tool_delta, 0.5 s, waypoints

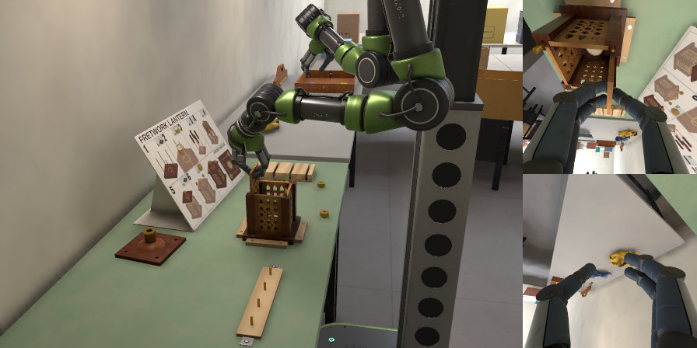R 184 338 1809, -15 87 48, -90 9 -43, 40, tips 0 -29 146, 12 28 147, -12 28 147. L -34 486 1211, 13 91 39, -96 3 27, 1, tips 0 10 145, 12 -9 146, -12 -8 147. Base. Camera 1441, -1 38 93, 100 3 0

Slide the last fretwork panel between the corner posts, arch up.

R500500500t500500500i500500500m500500500 L524501552500500500499t500491497i500508497m500508496 B500500500
